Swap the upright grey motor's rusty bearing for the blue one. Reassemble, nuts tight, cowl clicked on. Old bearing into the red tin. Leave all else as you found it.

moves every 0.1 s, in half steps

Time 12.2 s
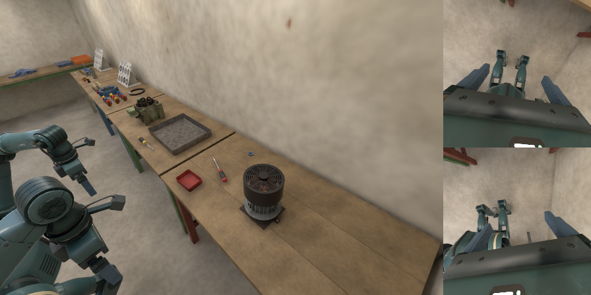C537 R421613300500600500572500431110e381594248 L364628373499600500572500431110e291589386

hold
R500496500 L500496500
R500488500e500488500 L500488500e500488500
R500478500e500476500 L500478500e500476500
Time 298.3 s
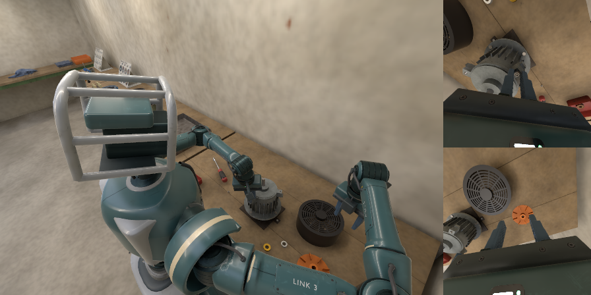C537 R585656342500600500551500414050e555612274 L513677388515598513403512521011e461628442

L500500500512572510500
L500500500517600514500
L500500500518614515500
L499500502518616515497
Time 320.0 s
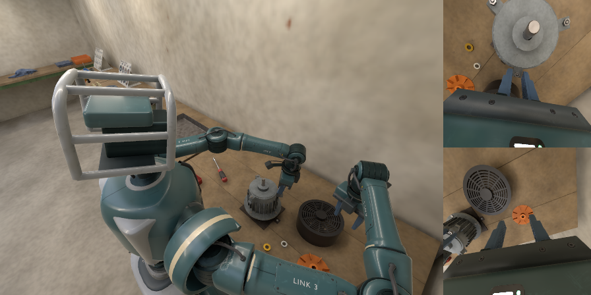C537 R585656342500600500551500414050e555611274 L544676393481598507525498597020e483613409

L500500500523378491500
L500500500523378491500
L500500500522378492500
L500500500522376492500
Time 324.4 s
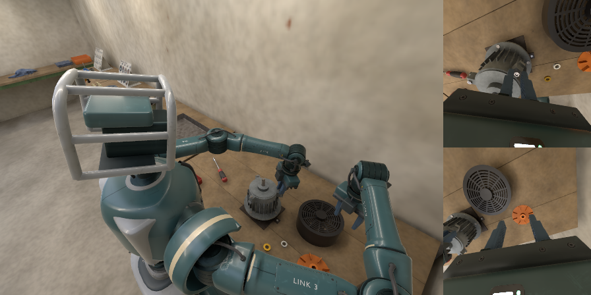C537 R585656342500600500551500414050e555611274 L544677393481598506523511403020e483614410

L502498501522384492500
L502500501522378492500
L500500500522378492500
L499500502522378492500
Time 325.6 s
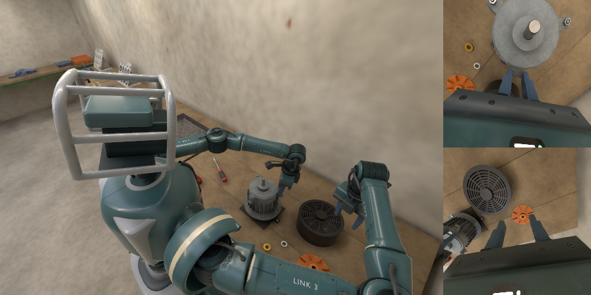C537 R585656342500600500551500414050e555611274 L545676393481598506525498597020e483613409

L500500500522378492500
L500500500522378492500
L500500500522376492500
L500500500522378492500
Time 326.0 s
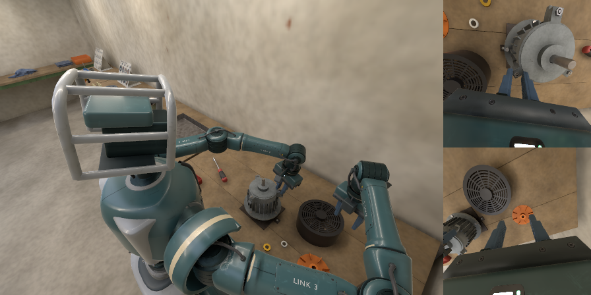C537 R585656342500600500551500414050e555611274 L545676393481598506441483579020e483613409

L500500500522378492500e503488497
L500500500522378492500
L500502500522376492500
L500502500522376492500
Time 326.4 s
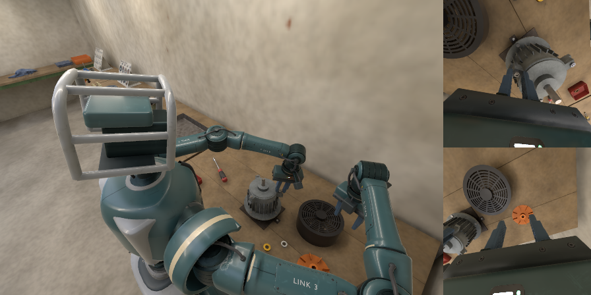C537 R585656342500600500551500414050e555611274 L545677393481598506402481502020e483611409

L500502500522386492500
L500500500514426496500
hold
hold
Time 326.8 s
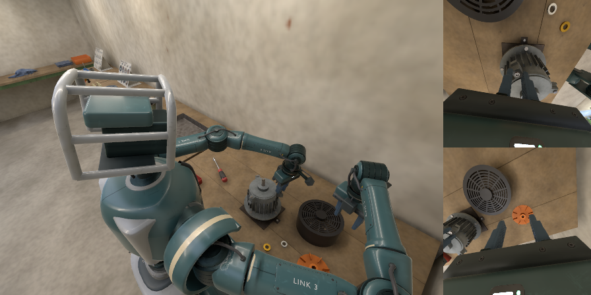C537 R585656342500600500551500414050e555611274 L545677393481598507415487449020e483611409

hold
L500500500493534502489
L500500500488570505500
L500500500482598506500
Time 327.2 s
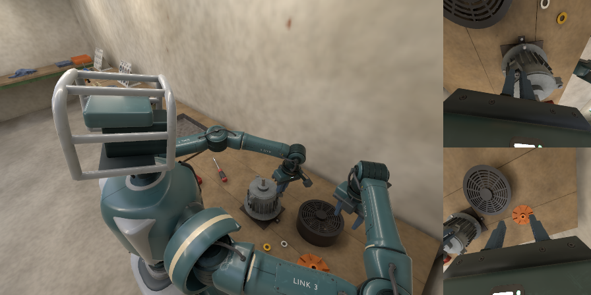C537 R585656342500600500551500414050e555611274 L545677393481598506406484471011e483611409

L500500500479612506500
L500500500478620508500
L500500500478622508497
L500500500478624508500
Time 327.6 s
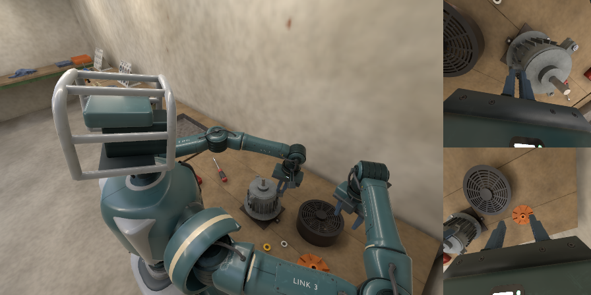C537 R585656342500600500551500414050e555611274 L545677393481598506412480542010e483612409

L500502500478624508500
L500502500478622508500
L500502500478622508500
L500502500478622508500
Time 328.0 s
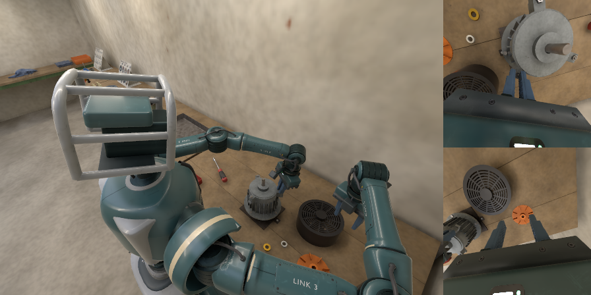C537 R585656342500600500551500414050e555611274 L545677393481598507478489597009e483612409

L500502500478624508500
L500502500478624508500
L500500500477622509500
L500500500477622509500
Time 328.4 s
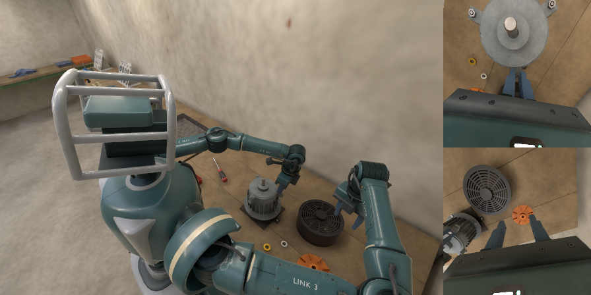C537 R585656342500600500551500414050e555611274 L545677393481598507569508572010e483613409

L500500500478622508500
L500500500478622508500
L500500500478622508500
L500500500477624509500
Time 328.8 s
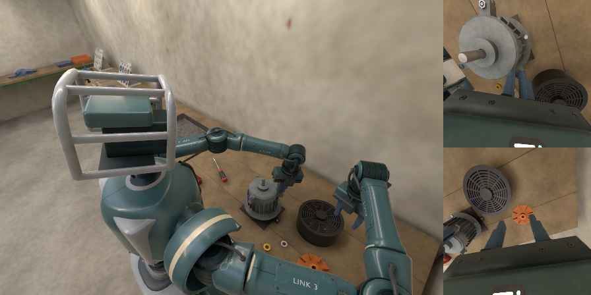C537 R585656342500600500551500414050e555611274 L545677393482598507598519491010e483613410

L500502500477624509500
L500502500478622508500
L500502500478622508500
L500502500479622509500
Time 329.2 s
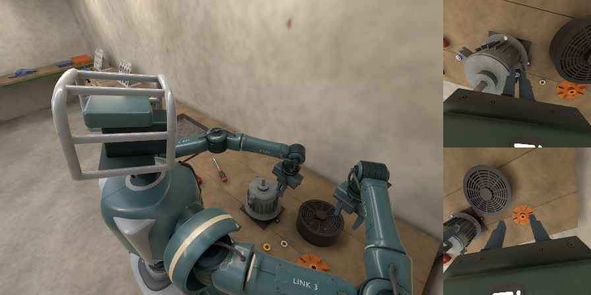C537 R585656342500600500551500414050e555611274 L545677393482598506562516423009e483614410

L500502500479614509500
L500502500488574505500
L500502500494530500500
hold
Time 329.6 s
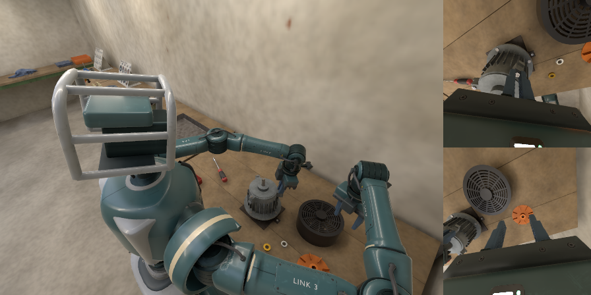C537 R585656342500600500551500414050e555611274 L545677393481598507502507400009e483614410

hold
L500500500506464500511
L500498500513426498500
L500498500518398494500
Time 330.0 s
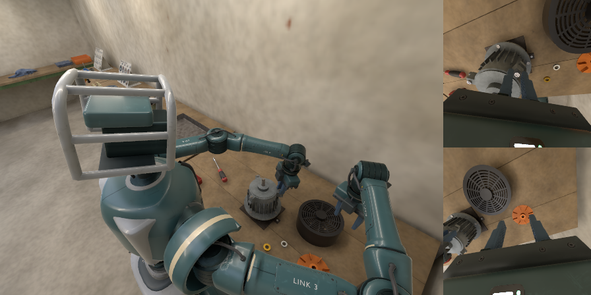C537 R585656342500600500551500414050e555611274 L545677393481598506525511404021e483614409

L500498500522386492500
L500500500522380492500
L500500500522378492500
L500500500522378492500
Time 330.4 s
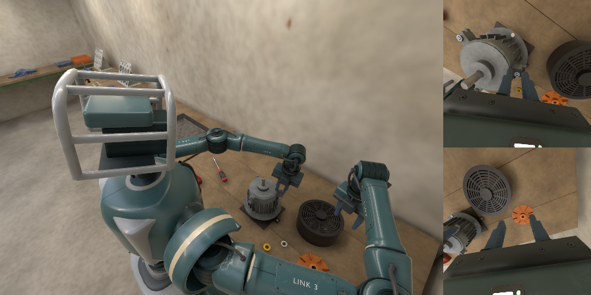C537 R585656342500600500551500414050e555611274 L545677393481598506583519447020e483614409

L500500500522378492500
L500500500522376492500
L500500500523376491500
L500500500523378491500
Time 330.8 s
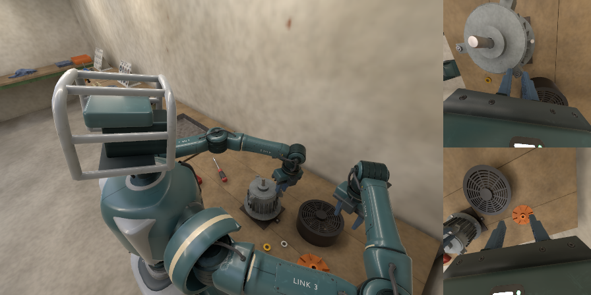C537 R585656342500600500551500414050e555611274 L545677393481598507589514544020e483613409

L500500500522378492500
L500500500522378492500
L500500500522378492500
L500500500522378492500
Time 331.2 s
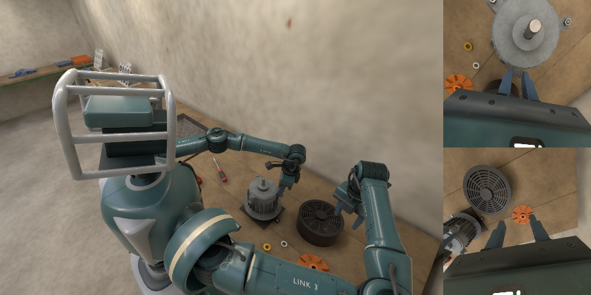C537 R585656342500600500551500414050e555611274 L545677393481598507524498597020e483613409

L500500500522376492500
L500500500522376492500
L500500500522378492500
L500500500522378492500
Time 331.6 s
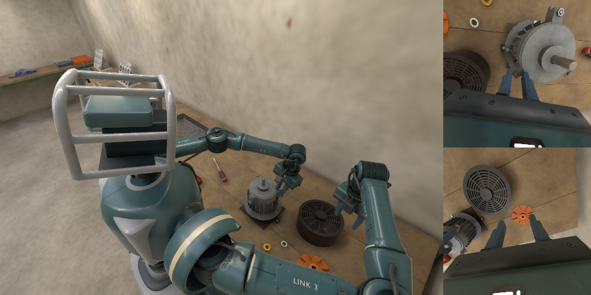C537 R585656342500600500551500414050e555611274 L545677393481598506449485585020e483612409

L500500500523378491500
L500500500522378492500
L500502500522378492500
L500502500522376492500
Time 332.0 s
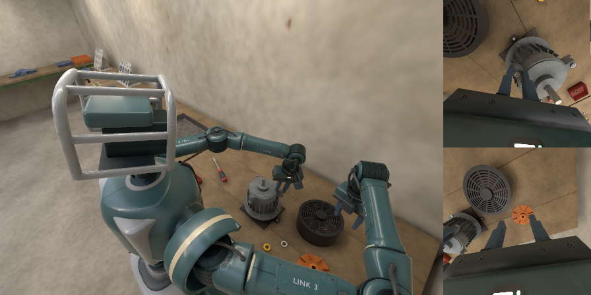C537 R585656342500600500551500414050e555611274 L545677393481598506402481501020e483612409

L500502500522384492500
L500500500514426496500
L498500499504472498500
hold
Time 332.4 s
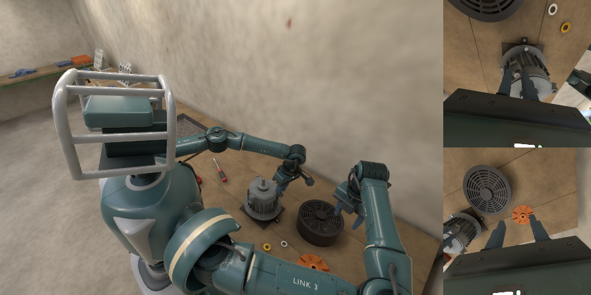C537 R585656342500600500551500414050e555611274 L545677393481598507416487448020e483612409

L499500502500500500500
L500500500499506502488
L500500500496530502500
L501500498489558504500
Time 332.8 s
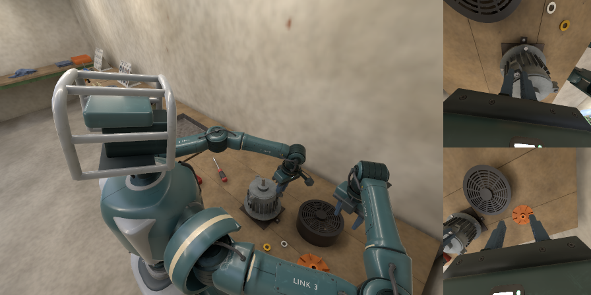C537 R585656342500600500551500414050e555611274 L545677393481598507412486455011e483612409

L500500500484588507500
L500500500481610507500
L500500500478620508500
L500500500478622508500
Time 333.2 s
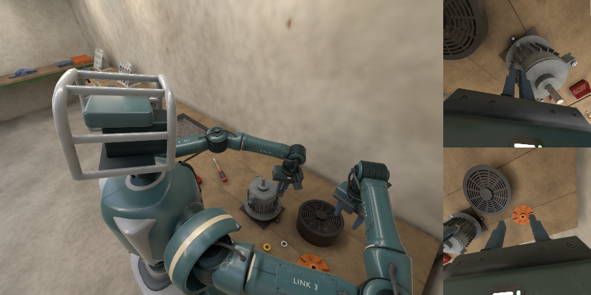C537 R585656342500600500551500414050e555611274 L545677393481598507406480527010e483612409

L500500500478622508500
L500500500478624508500
L500500500477624509500
L500500500477622509500
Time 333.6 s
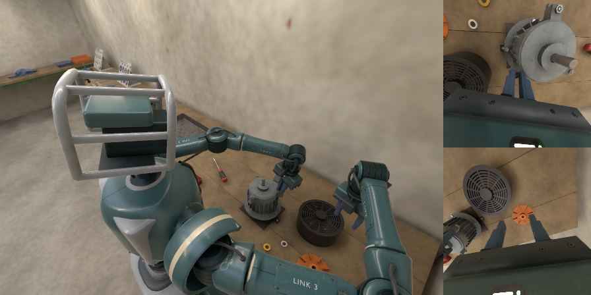C537 R585656342500600500551500414050e555611274 L545677393482598507453485587010e483613409

L500502500478622508500
L500502500478622508500
L500502500478622508500
L500500500478622508500
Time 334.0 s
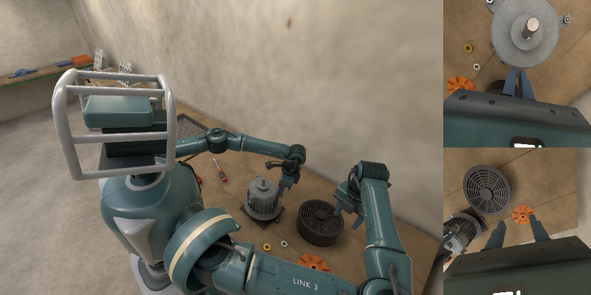C537 R585656342500600500551500414050e555611274 L545677393481598507537501593010e483613409

L500500500478624508500
L500500500478624508500
L500500500477622509500
L500500500477622509500
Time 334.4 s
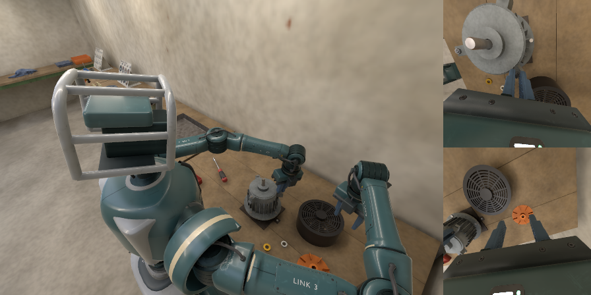C537 R585656342500600500551500414050e555611274 L545677393482598507594516529010e483614409

L500500500478622508500
L500502500478622508500
L500502500478624508500
L500502500479616509500
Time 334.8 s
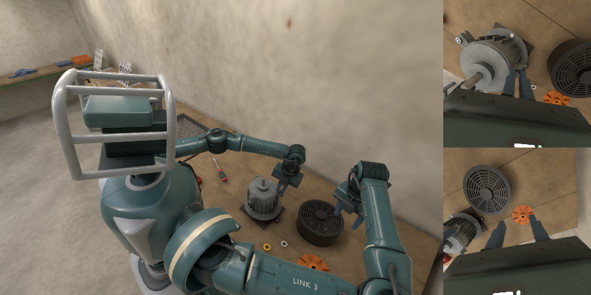C537 R585656342500600500551500414050e555611274 L545677393481598506581519444010e483614410

L500502500488574505500
L500502500496528502500
hold
hold
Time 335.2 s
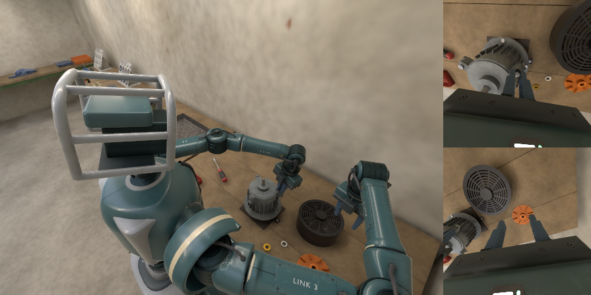C537 R585656342500600500551500414050e555611274 L545677393481598507548515414010e483614409

L500502500500500500508
hold
hold
L500500500
L500496500
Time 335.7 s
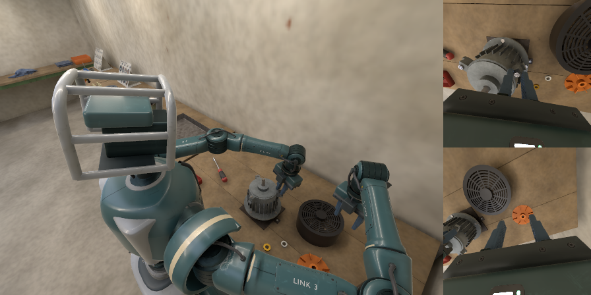C537 R585656342500600500551500414050e555611274 L545677393481598507548515414018e483614410

L500486500
L500484500
hold
hold
hold
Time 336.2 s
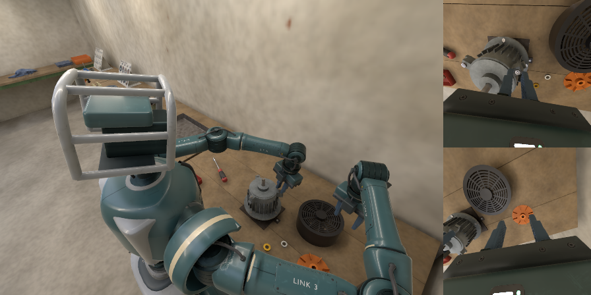C537 R585656342500600500551500414050e555611274 L545675393482598507548515414018e483613410

L500500500500500500530
hold
hold
hold
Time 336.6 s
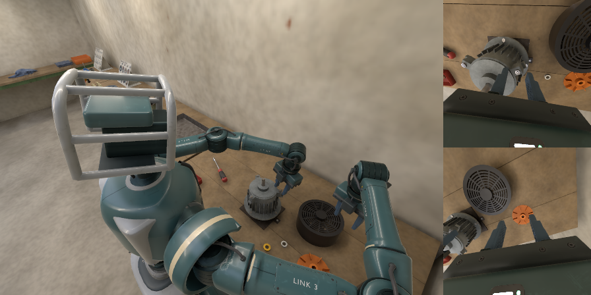C537 R585656342500600500551500414050e555611274 L545675393482598507548515414037e483613410

hold
hold
L500498500
L500492500
L499474502501486498500
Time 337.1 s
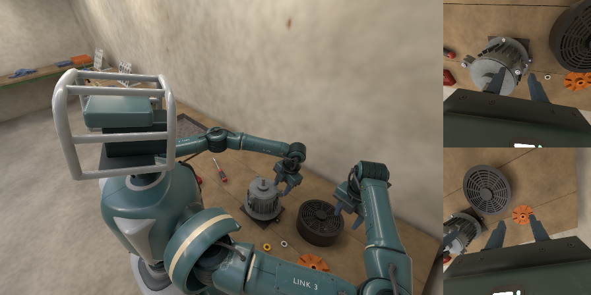C537 R585656342500600500551500414050e555611274 L545675393482598507548515414048e483613410

L495450506505460497500
L483430517510438495500
L469422531511426493500
L453430549512418492500
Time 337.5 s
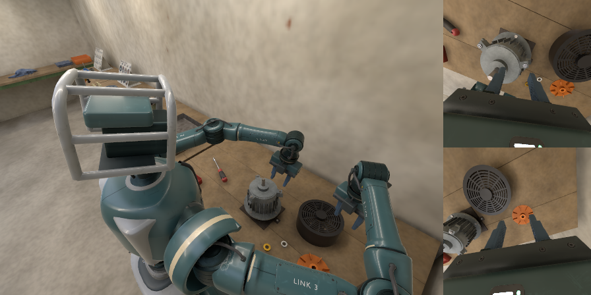C537 R585656342500600500551500414050e555611274 L541662397483598506577517439048e480605418

L441448560512412492500
L434470570512406492500e434468594
L431486573512402492500
L430500574512396492500
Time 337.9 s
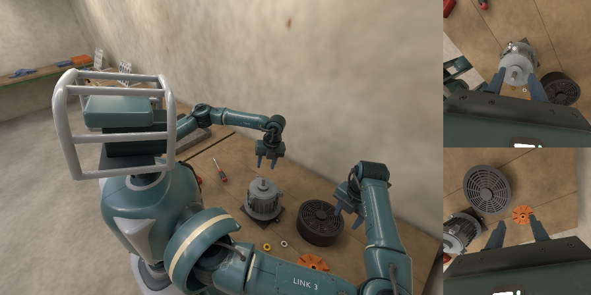C537 R585656342500600500551500414050e555611274 L529654411486599505599514501048e467598437

L430508574511392491500
L430516574511390491500
L431522573509388492500
L432528571509386492500
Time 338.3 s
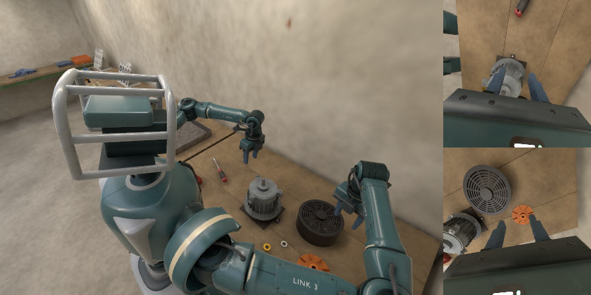C537 R585656342500600500551500414050e555611274 L516656424489599504577506564048e450598451

L434532570508384494500e419502544
L435536568506384492500
L436538569506384492500
L438544568505386494500
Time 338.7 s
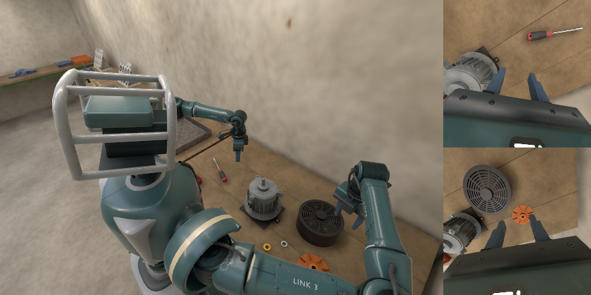C537 R585656342500600500551500414050e555611274 L500664440493600502494497600048e433599460

L439548566505388494500
L440552562505390494500
L441556560502394494500e432522513
L444562560501398496500e438520508
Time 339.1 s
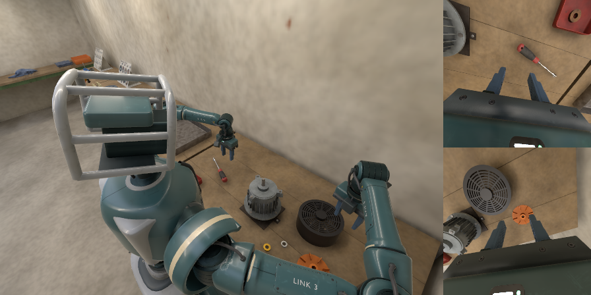C537 R585656342500600500551500414050e555611274 L488675453496600501425496566048e417604464

L448566558501402496500
L453572552501408496500
L459576546500414494500
L466582537498420496500
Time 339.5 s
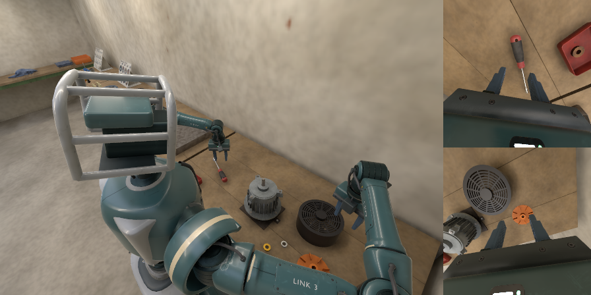C537 R585656342500600500551500414050e555611274 L477690464498600500400498505048e407610465

L478578526500428497500
L488562514500446497500
L496536505
L500516500500494500500
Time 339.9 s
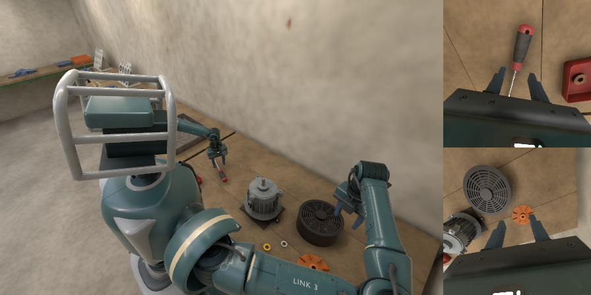C537 R585656342500600500551500414050e555611274 L474702468500600500405500467048e406616465

L501510498
L500508500
hold
L500502500
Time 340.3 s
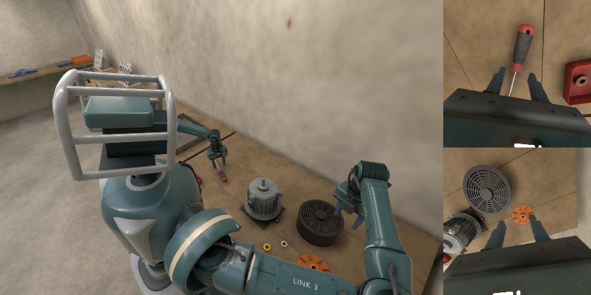C537 R585656342500600500551500414050e555611274 L474704468500600500406500467048e406616465

hold
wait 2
L502512501
L502528501500502500500
L500540500e514512499
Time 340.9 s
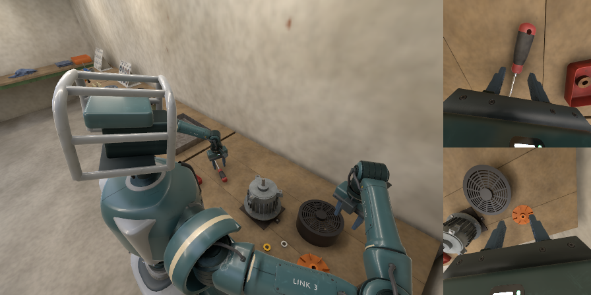C537 R585656342500600500551500414050e555611274 L474706468500600500406500467048e407618464

L500542500e514510499
L500536500
L500530500
L502518501
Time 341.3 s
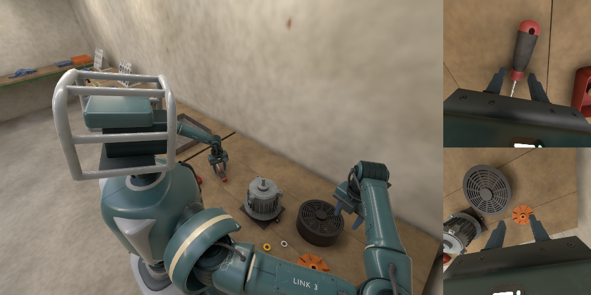C537 R585656342500600500551500414050e555611274 L474715468500600500405500468048e410620464

L500512500
hold
hold
hold
R500500500500500500505 L500500500500500500460
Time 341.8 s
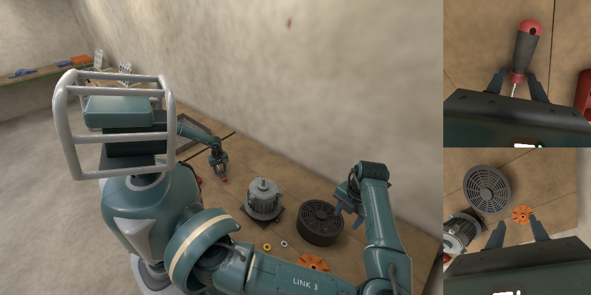C537 R585656342500600500551500414050e555611274 L474716468500600500405500468048e411621464

L500500500500500500460
L500500500500500500460
L500500500500500500463
hold
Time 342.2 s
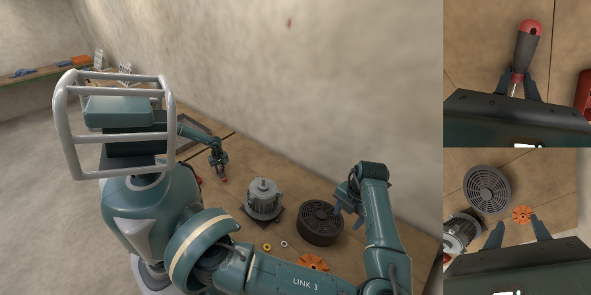C537 R585656342500600500551500414055e555611274 L474716468500600500405500468027e411621464

hold
R489494507503500503500 L500490500
R466486519509498508500 L500470500
R440472533514496512500 L503442490498498496500
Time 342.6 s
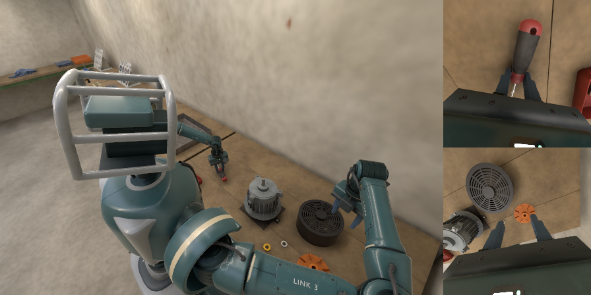C537 R582655344497600503552504415055e555611273 L474714468500600500405500468027e410620464

R414458546517494514500 L509414468489494491500
R401448552520494517500 L516398443483490486500
R395444556523494517500 L522400422477488483500
R397442557524494518500 L526406407473486482500
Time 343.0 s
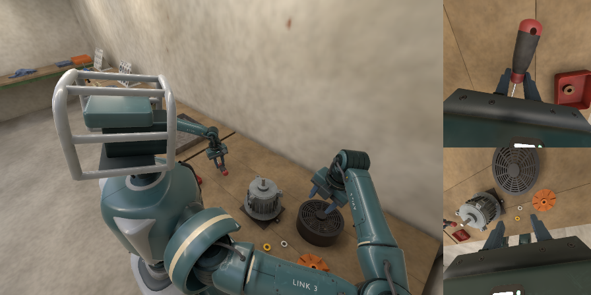C537 R563645354487598516554521418055e555610274 L477695458509599490408505462027e402614464

R397442557526494519500e504488511 L530410400471484481500e474480499
R397442554524494521500e504488514 L529414397469484481500e480480499
R397442554526494519500e504488517 L529416394467484480500
R397442557526494519500 L529416394466484482500
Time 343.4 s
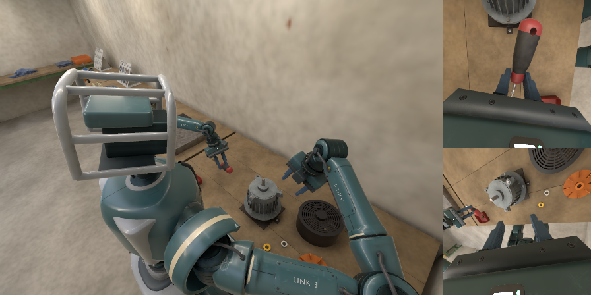C537 R542633366473591532553542426055e556608277 L484677436525593472414508450027e397611464

R397442557526494519500 L529414394464486483500
R396446559524494518500 L529414397466488484500
R394454560524494515500 L529414397468488486500e512486502
R400470562522496514500 L526422407470488485500e516484500
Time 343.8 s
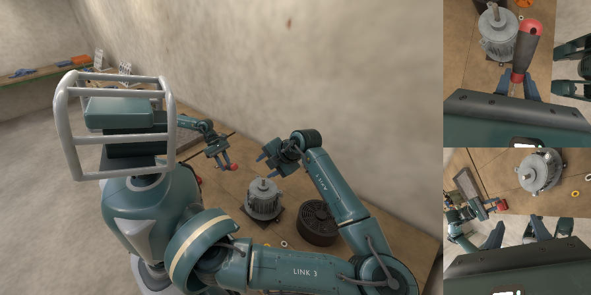C537 R520622378462581545550559437055e558606285 L490659415538580454420504440027e398609464

R413494560520496514500 L519434427473490488500
R431520554514498512500 L513456453481494492500
R452538548 L507478480
R468544538 L502496494496500499500
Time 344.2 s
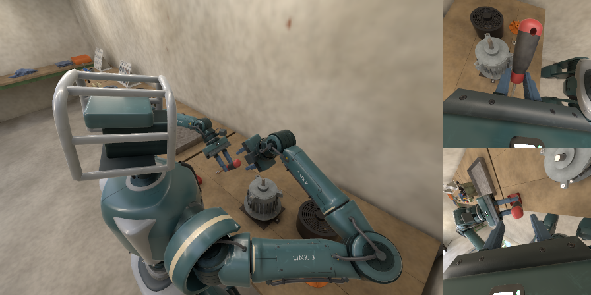C537 R505625389456573552547568444055e560609296 L493649404545571447424500436027e399607464

R477538528
R479534524
R477540528
R476544532
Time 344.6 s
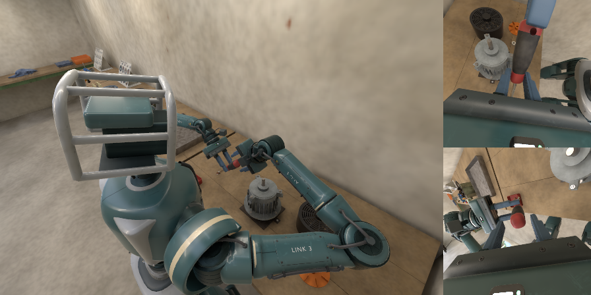C537 R500633395456573552547569444055e560612302 L493649404545571446423500436027e399608464

R474546533
R476540529
R478536523
R486524517
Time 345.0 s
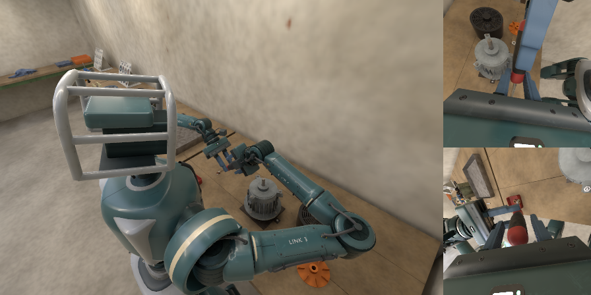C537 R495642401456573552547568444055e559615310 L493650404545571446423500436027e399608464

hold
R500502503
R500500500
hold
R500500500500500500460
